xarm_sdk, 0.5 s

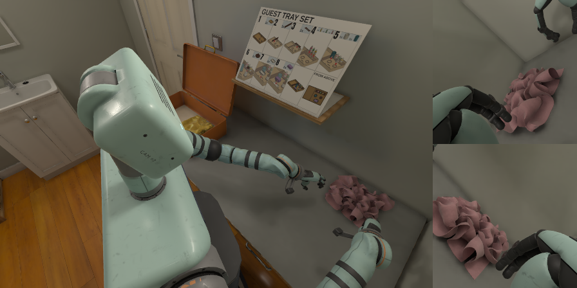R 603 -193 83, 25 8 -96, 92 29 26, 24, tips 13 21 104, 18 58 105, 4 58 105. L 566 16 92, 29 -11 -95, -88 36 -31, 40, tips 12 -13 105, 18 -65 105, 3 -65 105. Base. Camera 68 -251 836, 23 66 -72, 91 -40 -7
right.set_servo_cartesian([602.9, -192.7, 83.0, 164.8, -0.3, 107.7])
right.set_gripper_position(258)
right.move_thumb(12.6, 20.8, 104.1)
right.move_index(17.7, 58.1, 105.3)
right.move_middle(3.5, 57.8, 105.3)
left.set_servo_cartesian([566.1, 15.8, 92.2, -162.0, 0.3, -112.5])
left.set_gripper_position(420)
left.move_thumb(12.3, -12.9, 104.5)
left.move_index(17.6, -65.2, 104.9)
left.move_middle(3.4, -65.4, 105.3)
base.move(0.0, 0.0, 0.0)

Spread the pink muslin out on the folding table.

right.set_servo_cartesian([602.4, -193.1, 84.9, 164.8, -0.3, 107.7])
right.set_gripper_position(261)
right.move_thumb(12.6, 20.7, 104.0)
right.move_index(17.7, 58.5, 105.8)
right.move_middle(3.5, 58.0, 105.4)
left.set_servo_cartesian([566.1, 16.4, 93.6, -162.0, 0.3, -112.5])
left.set_gripper_position(422)
left.move_thumb(12.4, -12.6, 104.5)
left.move_index(17.6, -65.4, 104.9)
left.move_middle(3.5, -65.4, 105.2)
base.move(-0.1, 0.0, 0.0)
